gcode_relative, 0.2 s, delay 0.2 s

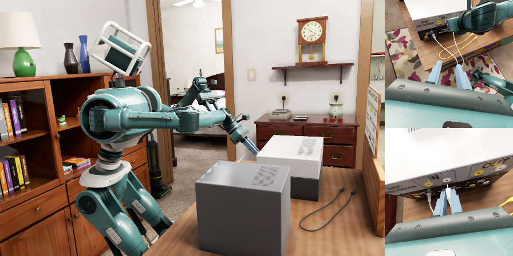R 597 52 124, 66 -17 -73, -25 -97 0, 11. L 410 257 265, 44 -53 -72, -77 -64 0, 33. Base. Camera 579 -1223 494, -19 96 -20, 98 18 -6

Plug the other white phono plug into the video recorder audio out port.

T1 G91 G1 X5.8 Y-2.1 Z-0.2 A0.0 B0.0 C0.0 S0.0
